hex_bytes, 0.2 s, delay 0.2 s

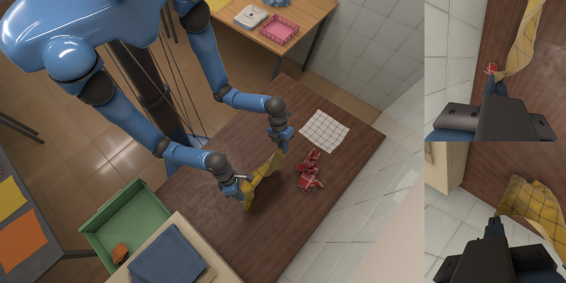R 38 892 167, 36 86 -36, 7 36 93, 2. L 238 892 365, 26 86 -44, -66 49 57, 6. Base. Camera 1232, -8 90 42, 100 8 0

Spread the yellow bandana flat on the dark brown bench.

800800800800800800F38800800800800800800F4D800800800
